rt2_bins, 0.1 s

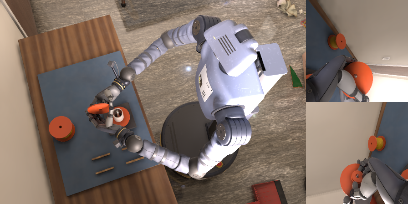R 567 -6 1035, 23 89 41, 87 1 -50, 23, tips 17 21 107, 17 72 108, 6 45 63, -10 43 56, -22 42 51. L 571 -10 1038, 17 -94 29, -87 0 50, 96, tips 15 18 120, 21 -108 123, 4 -101 125, -12 -100 122, -28 -99 105. Base. Camera 430 505 2355, -7 -36 -93, -99 16 1

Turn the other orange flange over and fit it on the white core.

0 128 128 128 128 128 128 235 128 128 128 128 128 128 128 128 128 128 128 128 128 128 128 128 128 128 128 128 128 14 128 126 129 128 130 129 128 129 128 128 128 128 128 128 128 128 128 128
